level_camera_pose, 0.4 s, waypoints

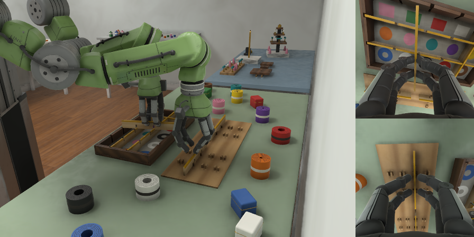R 30 379 734, 0 100 0, -92 0 40, 10, tips 19 -13 146, 18 13 146, -18 13 146, -18 -14 146. L -90 366 878, 0 100 0, 21 0 98, 0, tips 18 8 146, 18 -5 146, -18 -5 146, -18 8 145. Base. Camera 439, -1 38 93, 100 3 0
R507595433500600500408500540010t500500500i500500500m500500500r500500500 L477591469500600500521500598000t500500500i500500500m500500500r500500500 B500500500

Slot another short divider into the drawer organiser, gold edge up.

Rt500501500i500499500 L474592473500600500540500592000t500469479i500544464m500542465r500459467
